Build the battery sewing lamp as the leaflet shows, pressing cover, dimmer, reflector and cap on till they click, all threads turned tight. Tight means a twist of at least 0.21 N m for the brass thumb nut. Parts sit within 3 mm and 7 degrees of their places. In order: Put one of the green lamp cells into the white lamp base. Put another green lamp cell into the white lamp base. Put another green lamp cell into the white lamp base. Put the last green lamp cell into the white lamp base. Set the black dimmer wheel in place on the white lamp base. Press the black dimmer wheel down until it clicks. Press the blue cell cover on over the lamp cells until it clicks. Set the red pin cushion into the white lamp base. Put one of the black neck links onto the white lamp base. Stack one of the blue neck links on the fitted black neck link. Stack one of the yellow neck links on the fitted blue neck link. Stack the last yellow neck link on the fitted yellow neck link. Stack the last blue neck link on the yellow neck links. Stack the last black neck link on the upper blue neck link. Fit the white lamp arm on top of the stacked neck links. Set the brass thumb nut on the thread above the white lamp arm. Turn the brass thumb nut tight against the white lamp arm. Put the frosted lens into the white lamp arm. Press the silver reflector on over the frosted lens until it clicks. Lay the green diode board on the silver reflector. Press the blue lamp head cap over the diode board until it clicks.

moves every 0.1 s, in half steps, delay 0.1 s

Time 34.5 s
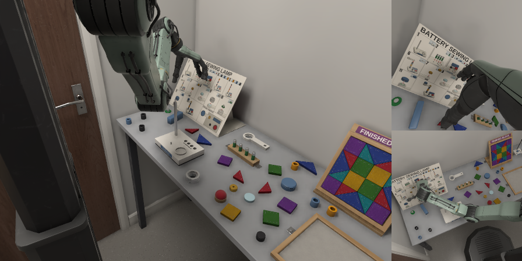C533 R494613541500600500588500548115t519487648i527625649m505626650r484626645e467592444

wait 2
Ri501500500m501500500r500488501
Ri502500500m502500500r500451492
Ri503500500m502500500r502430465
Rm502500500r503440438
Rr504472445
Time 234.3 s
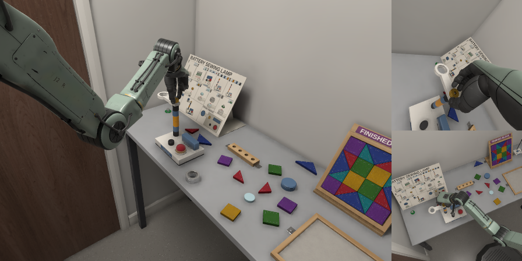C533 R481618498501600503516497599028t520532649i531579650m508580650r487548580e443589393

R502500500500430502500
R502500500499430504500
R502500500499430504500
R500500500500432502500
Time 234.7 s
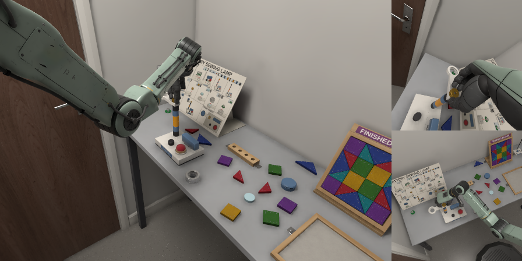C533 R482618498500600503462497593028t520532649i531579650m509580650r487548580e453582400

R500498500498434501500
R500498500498436501500
R500498500500446500500
R500500502500454500500
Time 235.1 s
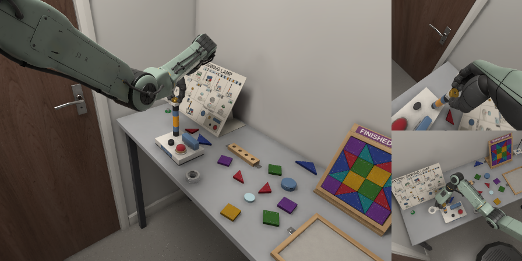C533 R482618498498600502422498562028t520532649i531579650m509580650r487548580e462568411

R500500500500458500500
R500496500500472500500
R500498500
R500500500500498500500
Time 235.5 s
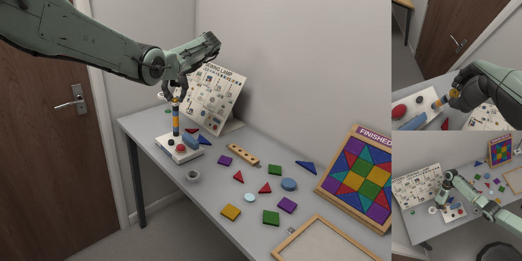C533 R482618498498600501407497536028t520532649i531579650m509580650r487548580e467556419

hold
Rt500501500i500498500m500499500
Rt500504500i500494500m500495500
R502500500498502500500t500505500i500493500
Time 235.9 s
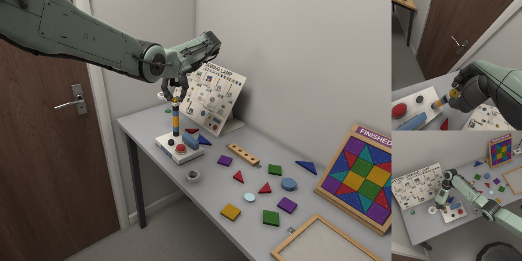C533 R482618498498600501406497535028t520532649i531579650m508580650r487548580e467555420

R500500500498506500500t500505500i500493500m500494500
R500498500500510500500t499500500i499498500m500499500
R500500500500522500500t500507498i499495498m499496498r500500499
R500502498500538500500t501514496i498493497m499494497r500500496
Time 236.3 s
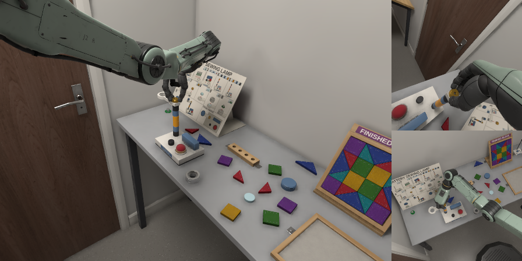C533 R482618498498600501408498539021t520535649i531573651m509576651r487548580e466557419

R500500498502546500500t502519494i498491496m499492496
R500498500502554500500t503517495r500500496
R500500500500562500500t503517495i498490497m500491497r500500497
R500498500500568500500r500500497
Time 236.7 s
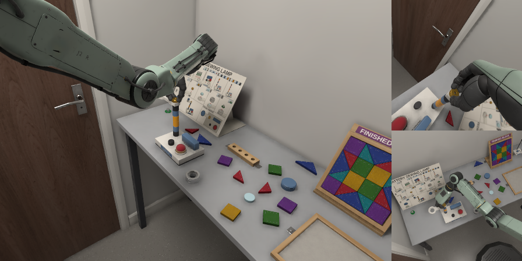C533 R482618498498600502427497568017t519537648i531573650m508575649r487548576e461571409

R500498500500570500500r500501497
R500500500500570500500r500501497
R498500500500570498500
R498500500500568498500r500501497
